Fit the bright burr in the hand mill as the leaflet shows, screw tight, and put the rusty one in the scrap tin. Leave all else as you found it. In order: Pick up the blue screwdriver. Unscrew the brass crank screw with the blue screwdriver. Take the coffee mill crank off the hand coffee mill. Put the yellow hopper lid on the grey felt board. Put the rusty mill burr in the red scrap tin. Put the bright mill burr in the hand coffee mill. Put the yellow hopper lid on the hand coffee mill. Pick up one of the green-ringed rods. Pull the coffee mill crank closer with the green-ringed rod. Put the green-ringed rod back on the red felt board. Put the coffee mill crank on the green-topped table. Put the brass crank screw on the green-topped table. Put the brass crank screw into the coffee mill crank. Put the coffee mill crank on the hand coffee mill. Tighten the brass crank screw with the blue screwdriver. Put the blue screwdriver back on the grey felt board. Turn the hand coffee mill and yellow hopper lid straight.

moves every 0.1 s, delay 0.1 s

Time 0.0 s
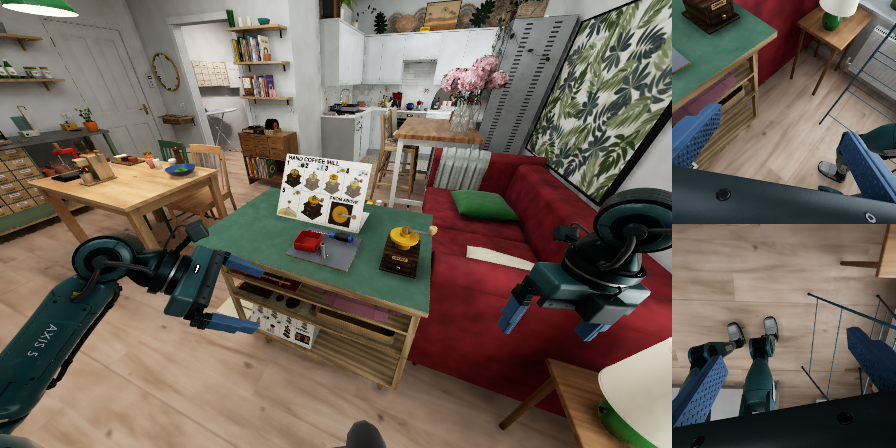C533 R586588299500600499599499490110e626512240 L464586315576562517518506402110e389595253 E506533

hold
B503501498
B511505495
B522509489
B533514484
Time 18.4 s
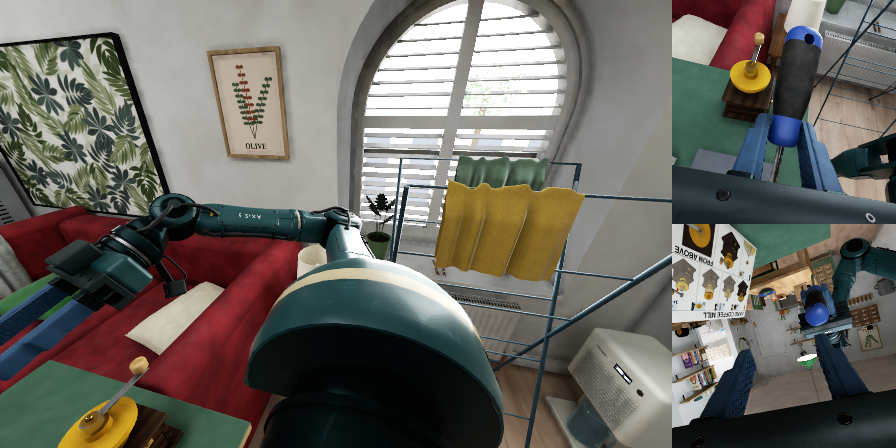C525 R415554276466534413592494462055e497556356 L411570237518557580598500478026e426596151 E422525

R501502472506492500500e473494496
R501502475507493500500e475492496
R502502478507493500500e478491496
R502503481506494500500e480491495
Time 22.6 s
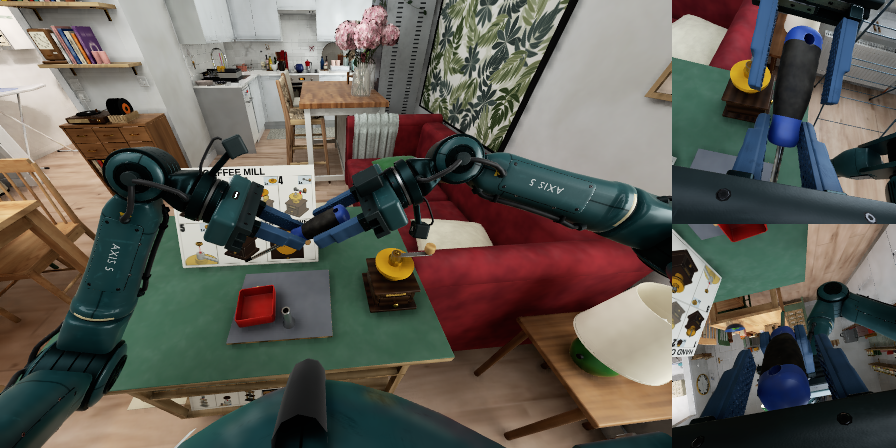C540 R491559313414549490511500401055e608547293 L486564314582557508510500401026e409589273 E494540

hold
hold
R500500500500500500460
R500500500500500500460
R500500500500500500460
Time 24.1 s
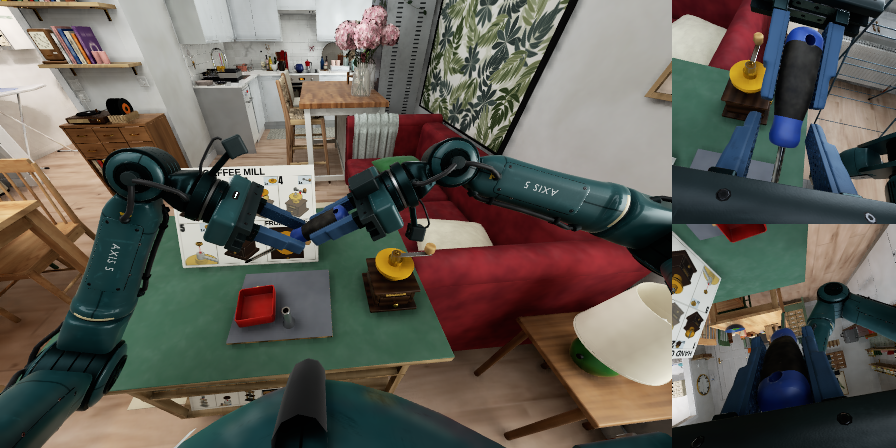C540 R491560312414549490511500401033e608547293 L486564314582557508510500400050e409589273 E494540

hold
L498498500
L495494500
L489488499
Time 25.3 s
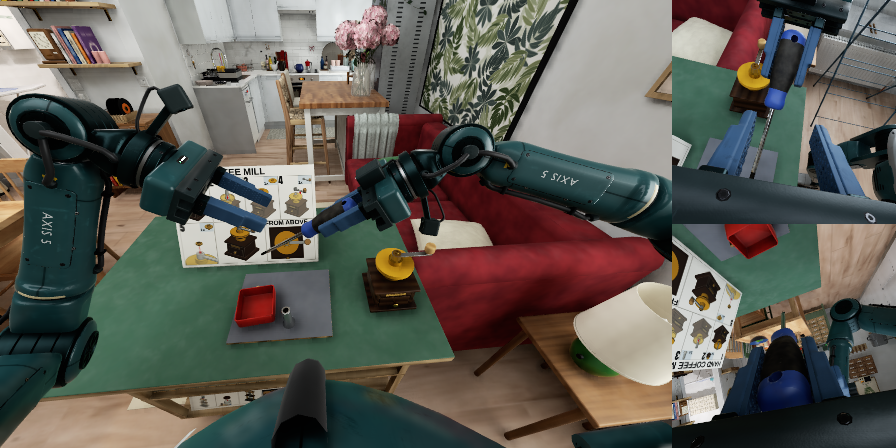C540 R496558316419559501492490401033e611539292 L475550312581558509511500401050e401579276 E494540

R516496510492514490500 L528509497498495507500
R517496510493514490500 L537515497497493509500
R517496510493515489500 L540519496497491510500
R517496509492515489500 L534525496497491511500
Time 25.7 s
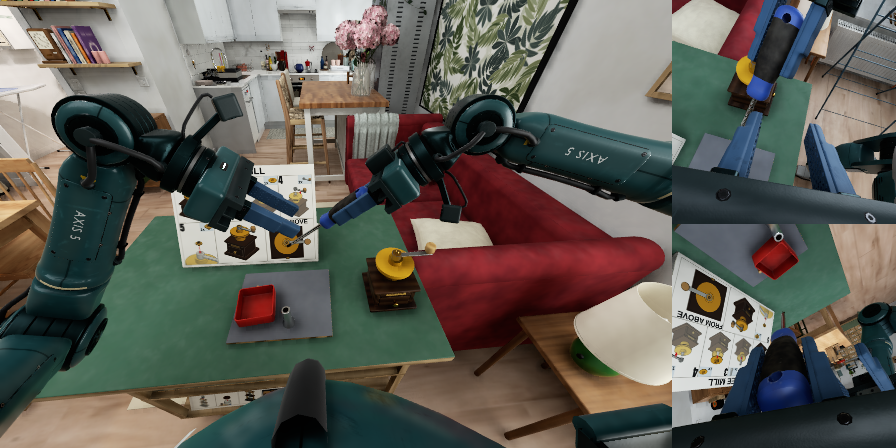C540 R503556320431572510469483406033e611532291 L489555311572568514521498402040e407576282 E494540

R516496509492514490500 L523533498497491511500
R516496509492514490500 L512542500497491511500
R516496509493514490500 L504549500497491511500e504516492
R517497509493515490500 L499550500497491510500
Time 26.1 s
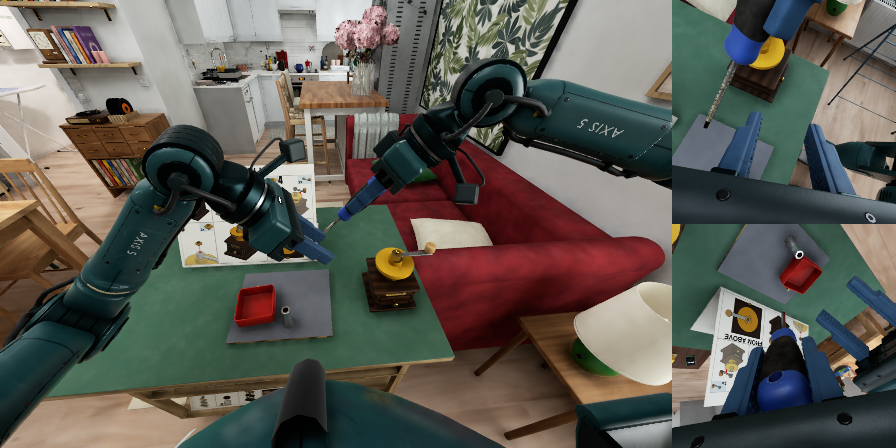C540 R510555324445582514447479418033e609527291 L496572311557580519534499406040e411579282 E494540

R517499508493515490500 L498546500497492509500
R517501508492514489500 L498537501498494508500
R518502508492514489500 L498526500499496506500
R518502509493514490500 L498514500499497503500
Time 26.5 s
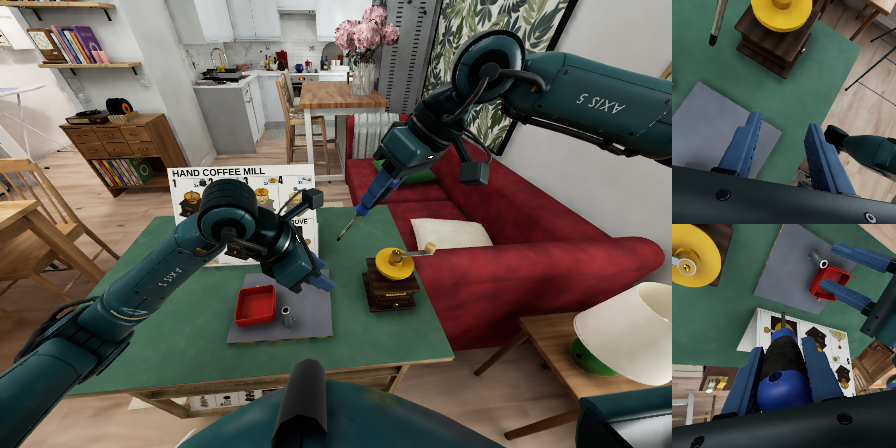C540 R518555328462591514428480433033e607522292 L495589311546586522543500410040e411583279 E494540

R518502508493514490500 L499506500
R518501508493514490500
R518502508492515490500 L500500500
R518502508492515490500
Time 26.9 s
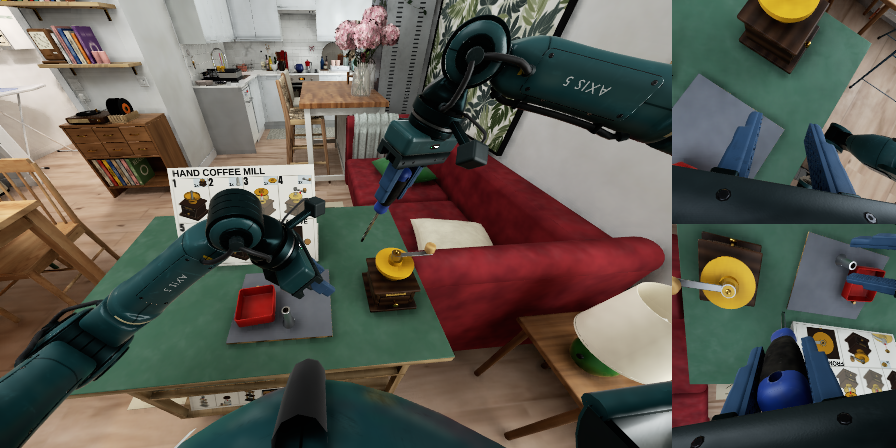C540 R526556331478597511413486452032e604519294 L495590311545587522544500410040e411584279 E494540

R518501507493514490500e491489503
R517501506493513490500
R516501506494513490500
R513501505495511492500
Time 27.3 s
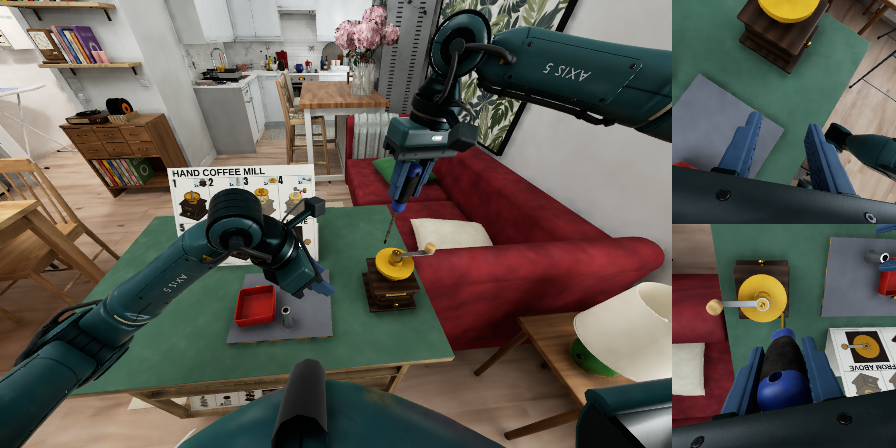C540 R533556334494600503404495472032e600515295 L495590311545587522544500410040e410584279 E494540

R509500504496507495500
R505500502498504497500
hold
hold
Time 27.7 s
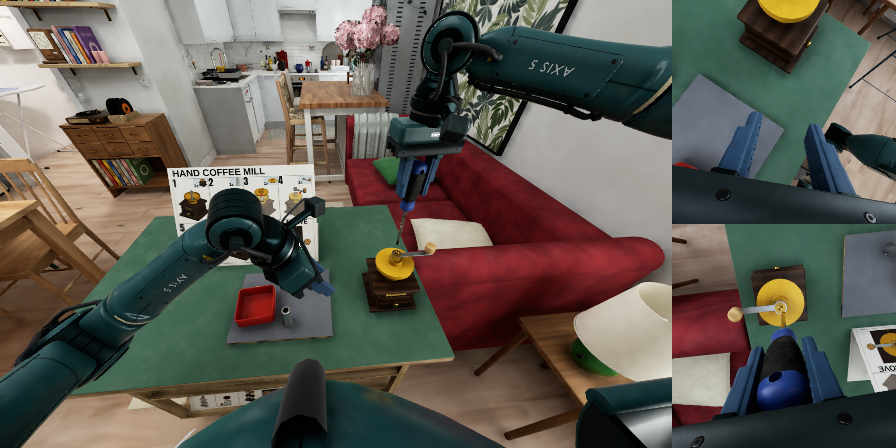C540 R535557335500600500402500479032e598515296 L495590311545587522544500410040e411584279 E494540

hold
R501501501499503500500
R502503502499507500500
R502507503499511500500
R503508504499512500500
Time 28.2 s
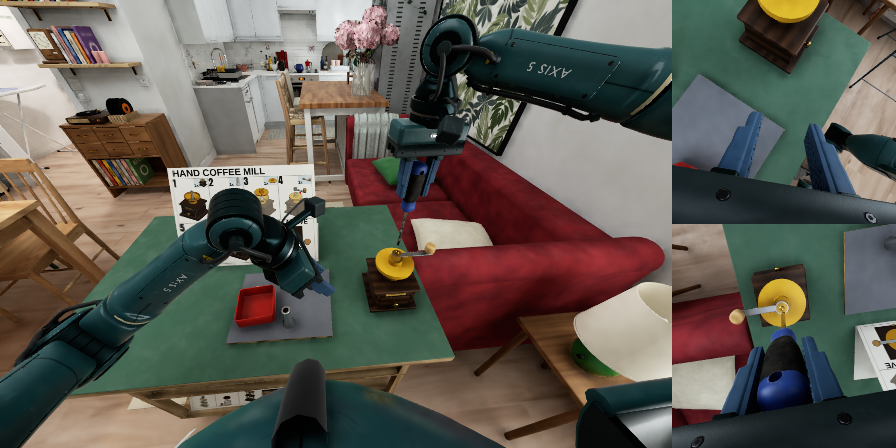C540 R536558336500600499401500488032e598515296 L495590311545587522544500410040e411584279 E494540

R502507503499509500500
R501505501
R500502500500501500500
hold
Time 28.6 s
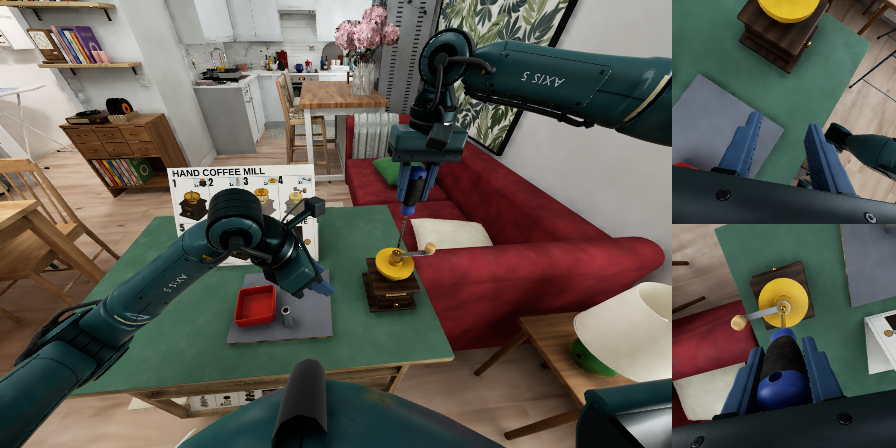C540 R537560337500600498400500497032e599516297 L495590311545587522544500410040e410584279 E494540

hold
R500501500
R500502499
R500503499
R500504499
R500505499
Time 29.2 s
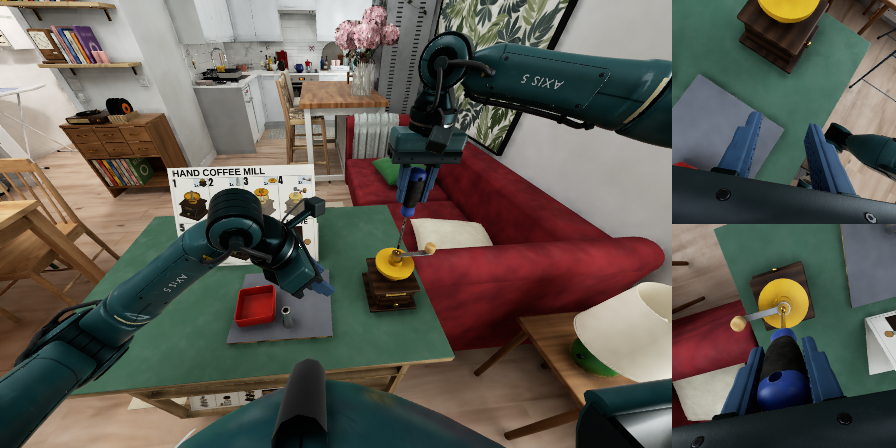C540 R536561337500600498400500496032e599517297 L495590311545587522544500410040e410584279 E494540

R500505499
R500504498
R500504498
R500500500
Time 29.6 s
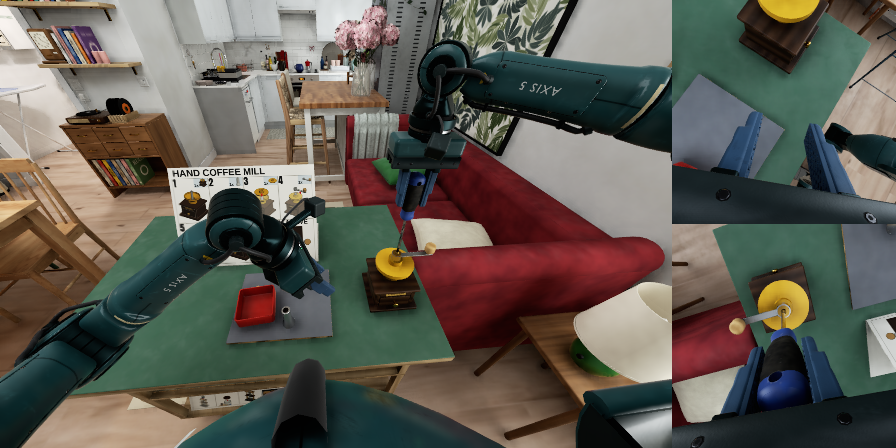C540 R536563336499600498400499497032e600517296 L495590311545587522544500410040e411584279 E494540

hold
hold
hold
R501499500
hold
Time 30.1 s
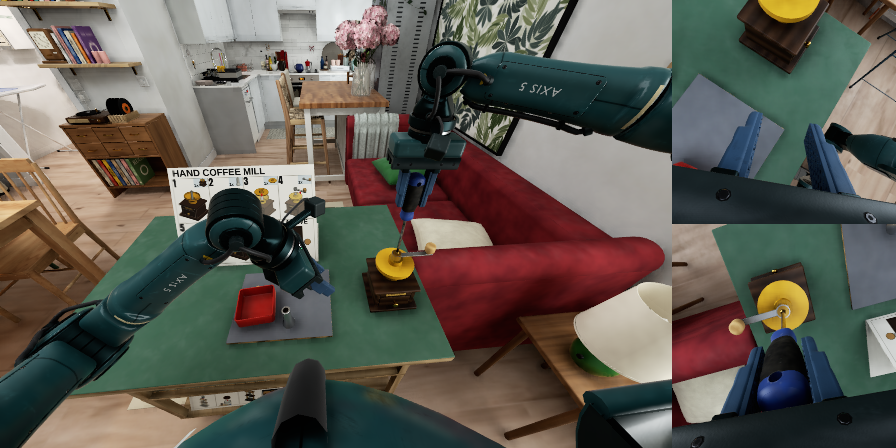C540 R536563336499600498400499497032e599517296 L495590311545587522544500410040e411584279 E494540

hold
R500501500
R500503500500498499500
R501505500500483499500
